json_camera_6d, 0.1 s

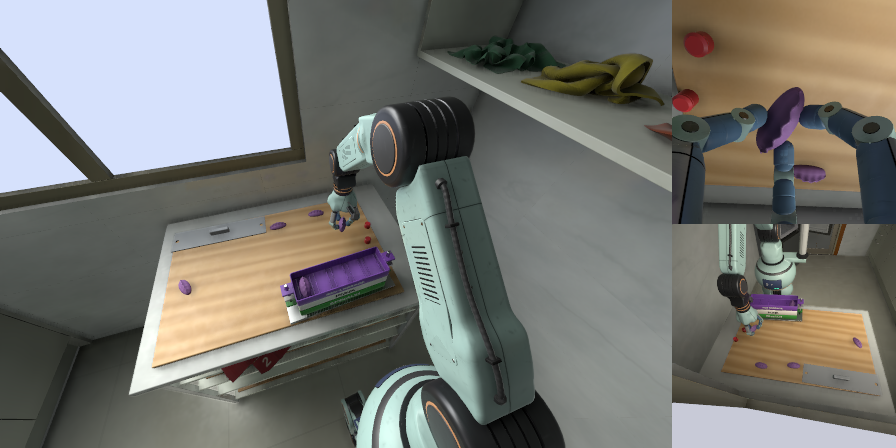R 18 -6 826, -2 66 75, -99 -11 6, 29, tips 0 -24 146, 19 11 145, -19 11 145. Base. Camera 1552, 0 -65 -76
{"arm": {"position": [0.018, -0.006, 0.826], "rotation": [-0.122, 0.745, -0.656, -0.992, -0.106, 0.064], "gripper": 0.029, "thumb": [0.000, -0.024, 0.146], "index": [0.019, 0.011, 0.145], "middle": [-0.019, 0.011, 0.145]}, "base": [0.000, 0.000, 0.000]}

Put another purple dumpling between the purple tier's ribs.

{"arm": {"position": [0.016, 0.016, 0.778], "rotation": [-0.017, 0.744, -0.668, -0.999, -0.039, -0.017], "gripper": 0.014, "thumb": [0.000, -0.017, 0.143], "index": [0.014, 0.005, 0.142], "middle": [-0.014, 0.006, 0.142]}, "base": [0.000, 0.000, 0.000]}
